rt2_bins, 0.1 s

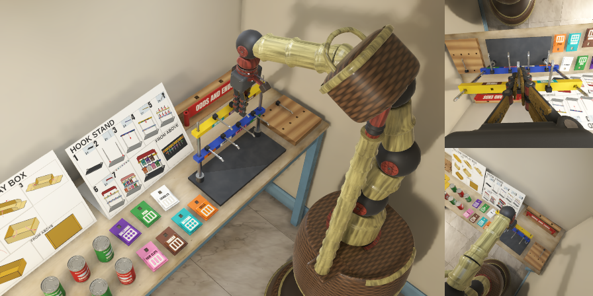R 479 165 309, 7 1 -100, -21 98 0, 5. Base. Camera -422 840 1481, 52 -35 -78, -54 -84 1

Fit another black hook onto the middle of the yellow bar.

0 128 128 128 128 128 128 217 128 128 128
